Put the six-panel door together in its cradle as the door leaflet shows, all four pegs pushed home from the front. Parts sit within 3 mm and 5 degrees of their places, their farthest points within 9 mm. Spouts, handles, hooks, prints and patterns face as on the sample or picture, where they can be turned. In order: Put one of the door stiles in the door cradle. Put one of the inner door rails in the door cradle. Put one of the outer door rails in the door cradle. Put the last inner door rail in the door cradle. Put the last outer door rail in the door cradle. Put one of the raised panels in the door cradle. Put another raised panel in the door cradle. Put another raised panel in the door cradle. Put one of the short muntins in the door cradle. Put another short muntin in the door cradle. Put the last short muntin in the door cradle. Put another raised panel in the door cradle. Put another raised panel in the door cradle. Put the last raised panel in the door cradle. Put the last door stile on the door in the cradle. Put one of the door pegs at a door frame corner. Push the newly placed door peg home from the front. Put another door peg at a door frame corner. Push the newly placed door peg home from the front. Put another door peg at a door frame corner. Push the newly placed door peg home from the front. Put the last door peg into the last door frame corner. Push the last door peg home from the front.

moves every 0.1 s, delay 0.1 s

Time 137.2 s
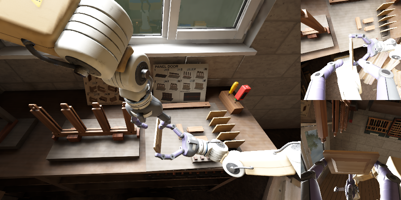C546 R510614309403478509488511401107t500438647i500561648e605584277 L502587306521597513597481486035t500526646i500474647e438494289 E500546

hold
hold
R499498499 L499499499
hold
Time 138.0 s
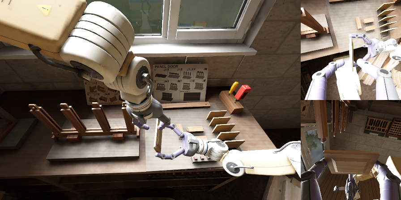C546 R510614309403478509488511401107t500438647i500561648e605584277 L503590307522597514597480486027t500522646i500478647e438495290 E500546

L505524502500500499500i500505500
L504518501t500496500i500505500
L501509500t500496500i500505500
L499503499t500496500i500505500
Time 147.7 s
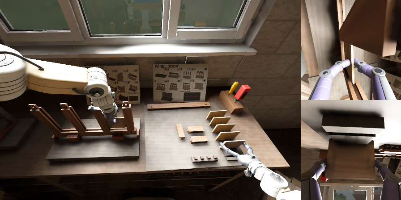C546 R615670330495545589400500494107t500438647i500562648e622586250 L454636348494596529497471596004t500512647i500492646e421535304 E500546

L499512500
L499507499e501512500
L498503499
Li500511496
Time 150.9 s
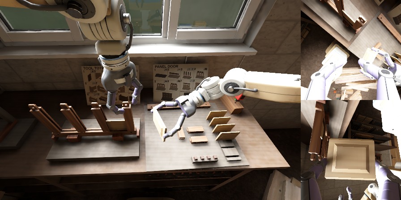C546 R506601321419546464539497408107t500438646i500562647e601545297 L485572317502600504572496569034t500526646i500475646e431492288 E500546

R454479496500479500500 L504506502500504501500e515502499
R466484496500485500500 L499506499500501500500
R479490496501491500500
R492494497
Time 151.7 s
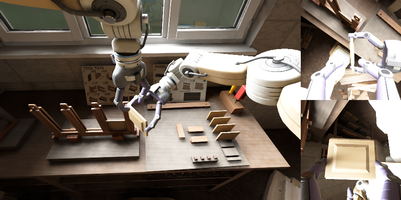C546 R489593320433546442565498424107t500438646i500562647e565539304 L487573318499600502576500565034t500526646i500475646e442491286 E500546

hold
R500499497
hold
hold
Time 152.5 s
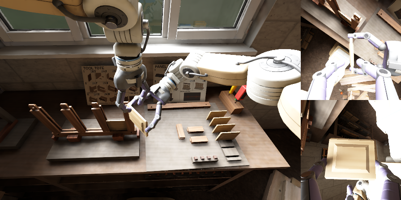C546 R489593319433546442564497424107t500438646i500562647e566539304 L488577319499600502576500565026t500521646i500479646e442493287 E500546

L500520500t500495500i500505500
L500513499500500500500t500494500i500505500
L500506498t500494500i500505500
Lt500494500i500505500
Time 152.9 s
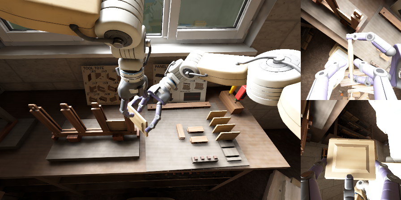C546 R489593319433546442565497424107t500438646i500562647e566539304 L488585319498600502576501565014t500514646i500484646e443497290 E500546

Lt500494500i500505500
Lt500494500i500505500
Lt500499499i500501499
Lt500488493i500519491
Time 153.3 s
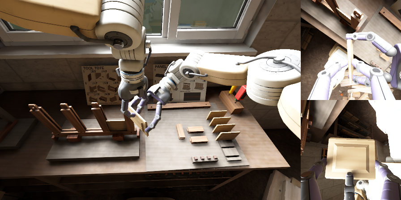C546 R489593319433546442564497424107t500438646i500562647e566539304 L488585319498600502576500565005t500509647i500487647e443498290 E500546

L499499498t500476485i500535478
Lt500469479i500543468
hold
hold
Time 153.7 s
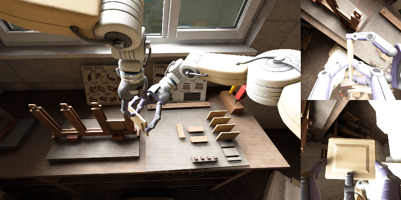C546 R489593319433546442565498424107t500438646i500562647e566539304 L488585319498600502576500565001t500507645i500489646e443498290 E500546

hold
hold
L500497499
hold
hold
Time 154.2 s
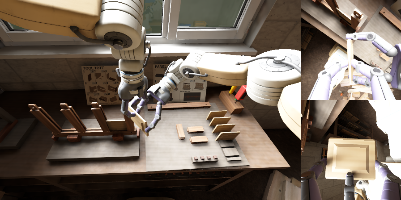C546 R489593319433546442565498424107t500438646i500562647e566539304 L488585319498600502576501565001t500507645i500489646e443498290 E500546

L500498498
hold
Rt500508501i500488502
Rt500503501i500496501
Rt500499500i500501500
Rt500497500i500503500
Rt500495500i500505500
Rt500488500i500510500
Rt500490500
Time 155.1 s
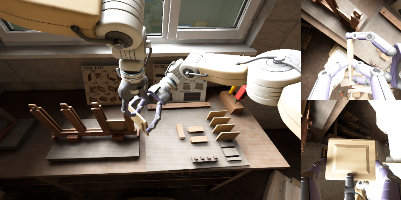C546 R489593319433546442564497424112t500436646i500565647e566539304 L488585319498600502576500565001t500507645i500489646e444498290 E500546

hold
hold
Rt500501500
hold
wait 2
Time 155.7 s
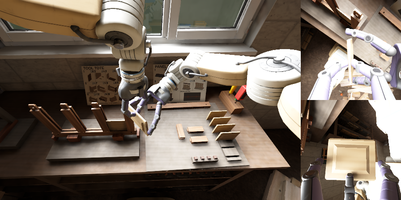C546 R489593319433546442565497424126t500426646i500574647e566539304 L488585319498600502576500565001t500507645i500489646e444498290 E500546

R504496501
R509493505
R517488511
R525487515500502500500 L499498499
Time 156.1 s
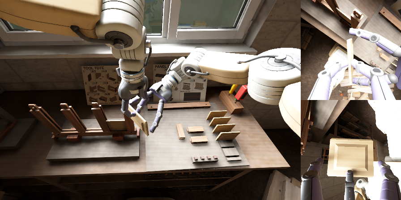C546 R492592322433546442564497424126t500426646i500574647e566538304 L488585319498600502576500565001t500507645i500489646e444498290 E500546

R534498512500509500500 L493497499501499498500
R540510505500516500500 L486496500502497496500
R546520499500522501500 L473495501503494492500t500471481i500543468
R551526497501526501500 L459493503505492489500
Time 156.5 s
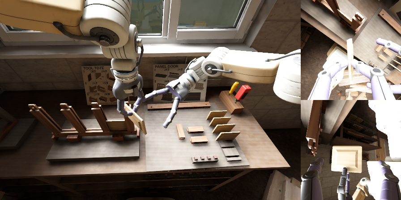C546 R507593327424546454550498414126t500426646i500574647e581537303 L484584320502600504574496567001t500507645i500489646e438497291 E500546

R552528497501528500500 L448491505505488488500
R553529497500529500500 L440489506504484490500e430503484
R553529498500528500500 L438488508501480496500e449501481
R554529498501529500500 L440487510497476501500e469499484
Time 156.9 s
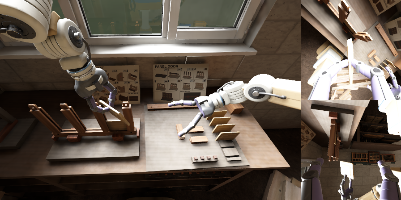C546 R530606327412546490510498401126t500426646i500574647e615547288 L462581323516598513557480580001t500507645i500489646e407498287 E500546

R553529498501528500500 L443486511494474505500e487496490
R553529499501528501500 L444486512492473508500e500494495
R553530499501529501500 L444486513491472509500e509492499
R551529499501528500500 L449488514492474509500e518490503
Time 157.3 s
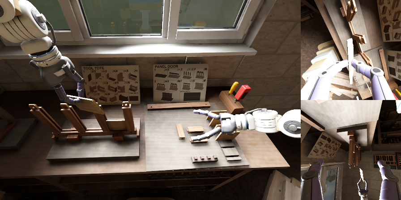C546 R553619329416545529468500405126t500426646i500574647e632554267 L436575329505600508523491597001t500507645i500489646e397496282 E500546

R551529499500529500500 L459491524494480507500e529494511
R550529498501529500500 L471495534497487505500
R550529499501529500500 L485501535499493504500
R550530499501529501500 L495505531
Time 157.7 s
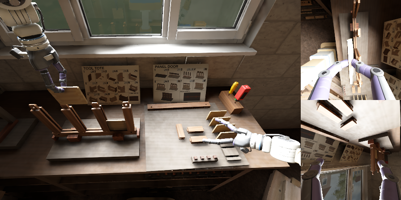C546 R576633330436545562431500428126t500426646i500574647e638557253 L420573340496600499497500600001t500507645i500489646e407495286 E500546

R549530499501529501500 L500509519
R548529499501529500500e492523498 L500511506
R546528500502528500500 L499507500
R543527500502527500500
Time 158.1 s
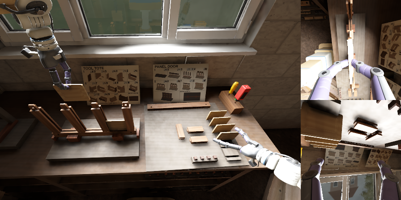C546 R599646330467544583407500463126t500426646i500574647e636565248 L419578347495600499496501600001t500507645i500489646e415500292 E500546

R537527500501523500500
R527525501500517500500
R513519502500510500500
R502514501
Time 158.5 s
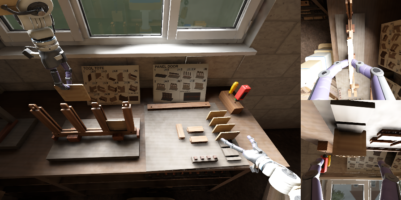C546 R616658331493543590400500492126t500426646i500574647e631576248 L420578348494600500496500600001t500507645i500489646e415501292 E500546

R497507500
hold
R498499499
hold
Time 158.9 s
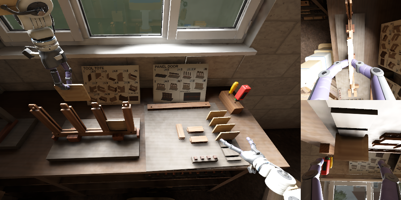C546 R616661331494543590400500494126t500426646i500574647e628580248 L420578348494600500496500600001t500507645i500489646e415501292 E500546

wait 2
R498498500
R498497500 L498500497
hold
Lt500472482i500543467
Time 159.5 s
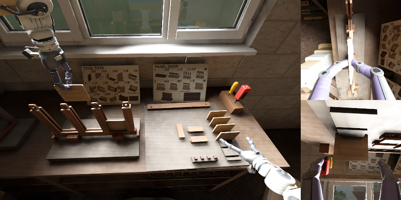C546 R616661331494543590400500494126t500426646i500574647e628580248 L420578347494600500496500600001t500507645i500489646e415501292 E500546

hold
hold
R499501503 L496504499496499499500
R499505507 L496508500494499498500
R498510513501501500500 L498510501496500499500
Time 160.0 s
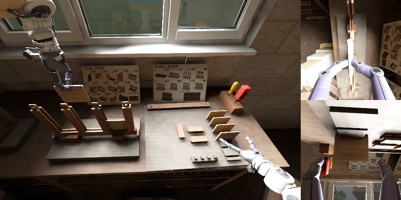C546 R616661332494543590400500493126t500426646i500574647e628580249 L419579348495600497496503600001t500507645i500489646e417502294 E500546

R498513517 L499512499
R498513517 L498515497
R498510514 L498516497
R498507510 L499514497
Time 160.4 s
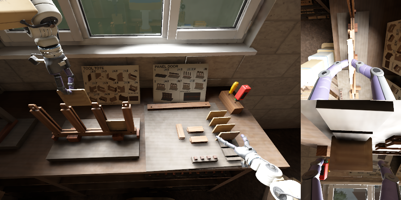C546 R615667339495542590400500494126t500426646i500574647e620587252 L419585348496600493496506600001t500507645i500489646e418506296 E500546

R499505507 L499511498
R499502503 L499508498
L499504498
L499501497
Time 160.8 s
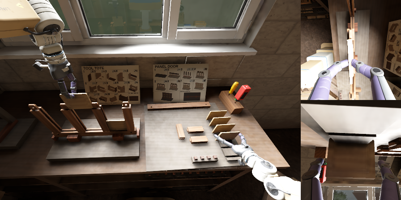C546 R615670342495542590400500494126t500426646i500574647e616591254 L419591348496600493496506600001t500507645i500489646e416509297 E500546

hold
hold
hold
Rt500512500i500488500 L499504498t500477486i500538474
L499512498t500482491i500531482
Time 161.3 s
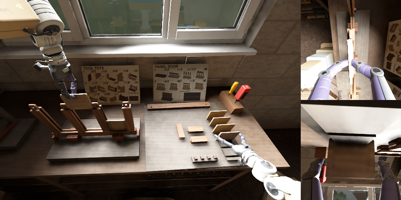C546 R615670342495543590400500494126t500426646i500574647e616590254 L419591348496600494496506600001t500507645i500489646e416509297 E500546

Rt500510499i500490499 L499523498t500486493i500526485
Rt500499500i500499500 L499532498t500488495i500523488
Rt500502501i500494502 L499538497t500489495i500520489e495529508
R499498499t500506502i500489503 L499539497502500500500t500490496i500518491e493530507
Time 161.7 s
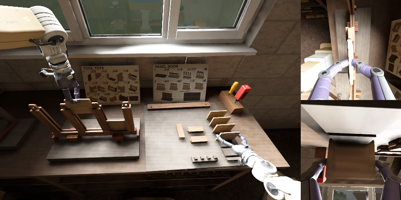C546 R615670342495543590400500494111t500436646i500563647e616590254 L419601348496600493496507600002t500508646i500489646e414515299 E500546

Rt500509501i500486502 L499540496506500501500t500491496i500517492e481526501
Rt500509501 L499538496511500501500i500516492e470522495
Rt500509501 L498537496516501501500t500492496i500515493e463523490
L499536496519501500500i500514493e466520488
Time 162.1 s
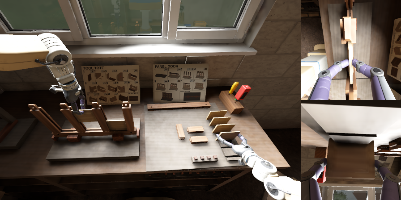C546 R615670342495543590400500494107t500437647i500561648e616590254 L419619347495600501496498600003t500509646i500489646e405526299 E500546

L500533496518500500500t500492497i500513494e475521490
Ri500487501 L500530496514500500500e483524493
L499524498508500500500i500512495e492523495
L499519499t500490496i500511495e500518500
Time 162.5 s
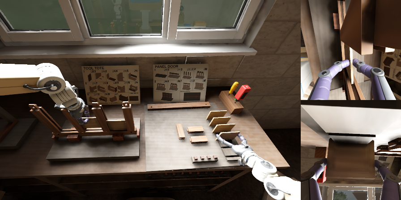C546 R615670342495543590400500494107t500438647i500561648e616591254 L419632347494597524496476597003t500510647i500490645e394535295 E500546

L499512499e502511501
L499507499
hold
L498501499
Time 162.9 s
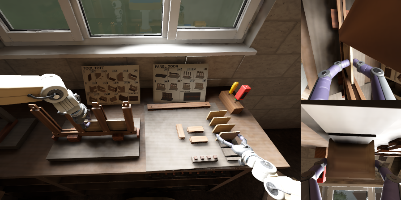C546 R615670342495543590400500494107t500438647i500562647e616590254 L419640347494596528496472596003t500510647i500490645e393541294 E500546

hold
Li500510497
R499497500t500511501i500484502 Lt500493497i500508498
R499491500t500514502i500478502 Lt500498499i500503499
R499483499t500515502i500477502 L498500498t500501500i500499500
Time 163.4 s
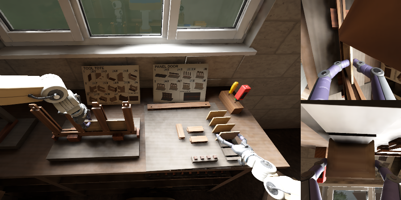C546 R615669343495543590400500494107t500438647i500561647e616590255 L419640348494596528496472596004t500510647i500490645e393541295 E500546

R499471499t500516501i500476501 Lt500503500i500497500
R498461499500499500500e528467501 L499499498t500505500i500495500
R490458497500495500500 Lt500517499i500483501
R480461495500490500500t500514501i500479501 L500497498t500514499i500486501
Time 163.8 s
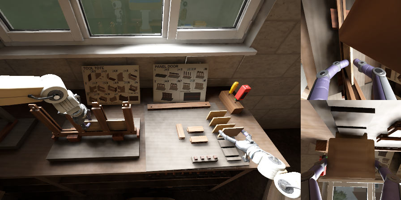C546 R614657342494543590400500494106t500438646i500561647e626580254 L419640347494596528496472596012t500515647i500486645e393541294 E500546

R466466493500483500500t500512501i500481501 L499492496t500509499i500491501
R453471492500476500500t500511501i500483502 L499485494t500501500
R447474491500473500500t500510501i500485502 L501476489
R443473491500471501500t500508501i500488502 L501470482
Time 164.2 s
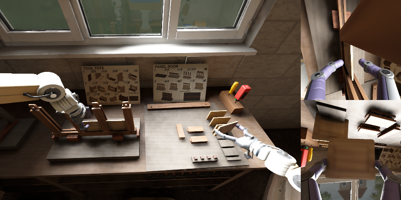C546 R597643339470544585406501467107t500438646i500561647e634568252 L419636345494596528496472596035t500527646i500475646e392539294 E500546

R444474490500472501500t500507501i500489501 L501473469
R442473490500471501500i500490501 L502477458
R441473491500471500500e498487518 L508474452499503499500
R442473491499471500500e494489525 L517468453498507499500
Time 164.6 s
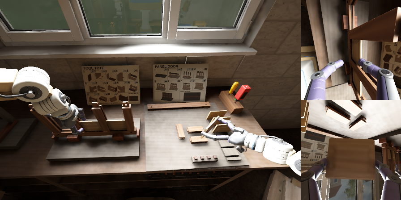C546 R576634336442543569423500436107t500438646i500562647e636561255 L420626334494596529496471596035t500526646i500475646e385532288 E500546

R442474492499471500500t500506501i500490502e490491529 L529462468497511498500
R443474492499471500500t500505501i500491502 L539458483496515498500
R442473492499471500500 L545456491496518498500e524469509
R443474492499472500500t500506501i500489502 L546458495496518498500e525469508
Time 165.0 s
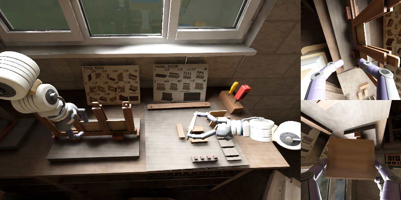C546 R547622331417544534462499407108t500438646i500562647e632557266 L435608320502597526514474595035t500526646i500474646e385522287 E500546

R442473492500472500500t500509501i500486502 L546457496496519497500e526472506
R441472492500472500500t500510502i500484502 L547456496495519498500
R442474492499473500500t500511502 L546458497495520500500
R442474492499473500500i500484502 L548460498494522502500e545470504
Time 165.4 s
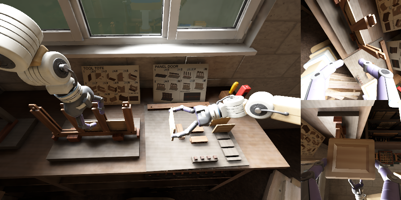C546 R522611327410544497503499400107t500438646i500562647e619553284 L455590318510598518540479589035t500526646i500474646e397509289 E500546

R441473491500472500500t500511501i500483502 L550463500493525506500e560466501
R442474491500473499500 L549467502494525509500e570470498
R448476491500476499500 L542475501495522508500e567477492
R454479491500479500500 L533484500496518507500e558485490
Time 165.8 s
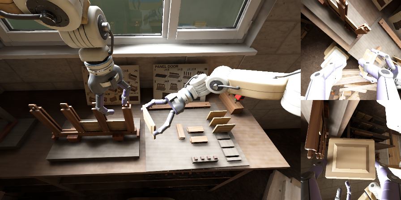C546 R497600322420544460543497410107t500438646i500562647e591546301 L476575318504600506571493570035t500526646i500474646e422495289 E500546

R466485493500486500500 L518497500498510504500
R478489495500491500500t500510502i500485502 L506507499499504501500
R490495497 L500507499
Rt500509501i500486502
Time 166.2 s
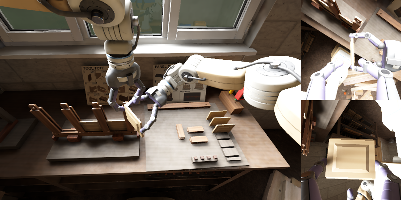C546 R485595320429544445560497420107t500438646i500562647e566542304 L483575319499600502580500560035t500526646i500474646e438492287 E500546

Ri500485502
Rt500510501i500484502
L500499498
hold
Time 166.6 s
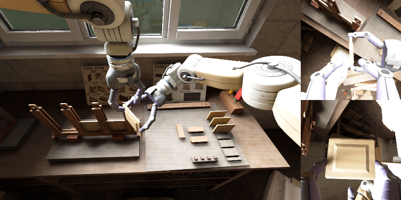C546 R485595320429544445560497420107t500438646i500562647e565542304 L483575319499600502580499560035t500526646i500474646e437492288 E500546

R501499497
Rt500509501i500485501
R501499497
hold
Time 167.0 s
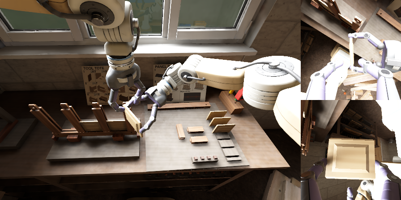C546 R485595320429544445560497420107t500438646i500561647e566542304 L483575319500600502580499560035t500526646i500474646e438493288 E500546

Rt500509501i500488502
Rt500507501i500490502
Rt500505501i500493501 L500501498t500494500i500504501
Rt500505501 L500506499500500501500
Rt500507501i500490502 L501514500t500494499i500504500
